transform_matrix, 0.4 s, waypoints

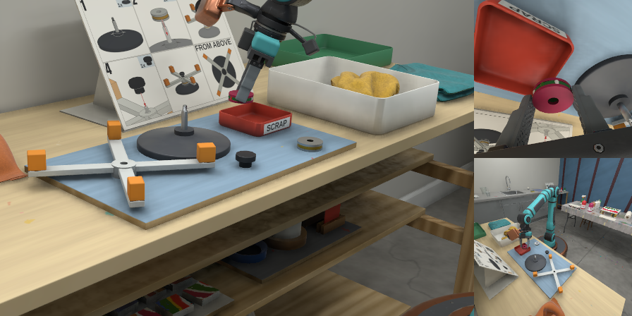R 611 -120 92, 34 4 -94, -11 99 1, 47. Camera 457 1260 466, 11 -93 -34, -99 -13 5
matrix: -0.932 -0.112 0.345 0.611 -0.103 0.994 0.045 -0.120 -0.348 0.006 -0.938 0.092; gripper: 0.047

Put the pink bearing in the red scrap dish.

matrix: -0.931 -0.125 0.342 0.582 -0.117 0.992 0.043 -0.159 -0.345 0.000 -0.939 0.074; gripper: 0.038
